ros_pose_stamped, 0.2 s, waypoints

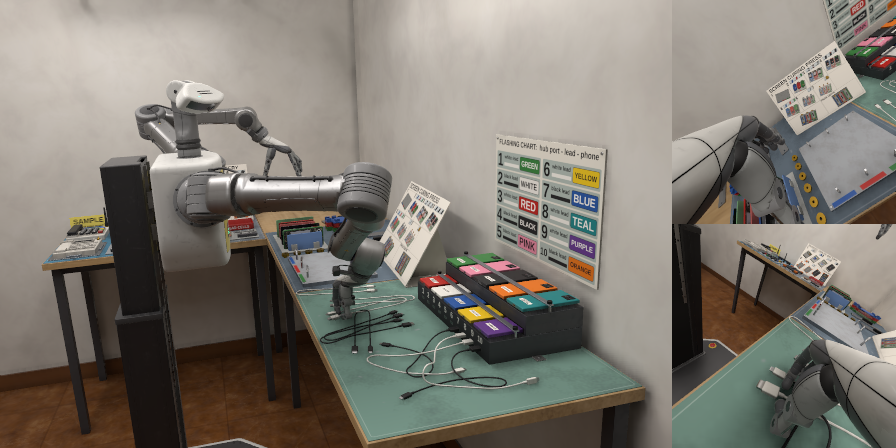R 417 -114 3, -14 -5 -99, -14 99 -3, 7, tips 17 34 123, 19 67 123, 7 47 80, -11 43 71. L 355 449 332, 0 0 -100, -100 0 0, 104, tips 9 10 133, 25 -112 135, 6 -113 135, -11 -113 131. Base. Camera 86 -1536 633, 22 95 -24, 97 -24 -5
right_pose: {position: {x: 0.4166, y: -0.1137, z: 0.0030}, orientation: {x: 0.068, y: -0.995, z: 0.019, w: 0.069}}
right_gripper: {position: 0.0069}
right_thumb: {thumb_x: 0.0169, thumb_y: 0.0338, thumb_z: 0.1227}
right_index: {index_x: 0.0185, index_y: 0.0669, index_z: 0.1232}
right_middle: {middle_x: 0.0068, middle_y: 0.0470, middle_z: 0.0799}
right_ring: {ring_x: -0.0107, ring_y: 0.0433, ring_z: 0.0715}
left_pose: {position: {x: 0.3555, y: 0.4489, z: 0.3322}, orientation: {x: 0.707, y: -0.707, z: -0.001, w: 0.001}}
left_gripper: {position: 0.1037}
left_thumb: {thumb_x: 0.0088, thumb_y: 0.0099, thumb_z: 0.1331}
left_index: {index_x: 0.0249, index_y: -0.1124, index_z: 0.1349}
left_middle: {middle_x: 0.0065, middle_y: -0.1126, middle_z: 0.1353}
left_ring: {ring_x: -0.0114, ring_y: -0.1132, ring_z: 0.1313}
base: {forward: 0.0000, left: 0.0000, turn_left: 0.000}

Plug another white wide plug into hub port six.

right_pose: {position: {x: 0.4166, y: -0.1146, z: 0.0014}, orientation: {x: 0.068, y: -0.995, z: 0.020, w: 0.069}}
right_gripper: {position: 0.0067}
right_thumb: {thumb_x: 0.0169, thumb_y: 0.0348, thumb_z: 0.1217}
right_index: {index_x: 0.0184, index_y: 0.0677, index_z: 0.1239}
right_middle: {middle_x: 0.0068, middle_y: 0.0471, middle_z: 0.0801}
right_ring: {ring_x: -0.0107, ring_y: 0.0430, ring_z: 0.0708}
left_pose: {position: {x: 0.3557, y: 0.4491, z: 0.3325}, orientation: {x: 0.707, y: -0.707, z: -0.001, w: 0.000}}
base: {forward: -0.0001, left: 0.0000, turn_left: 0.000}
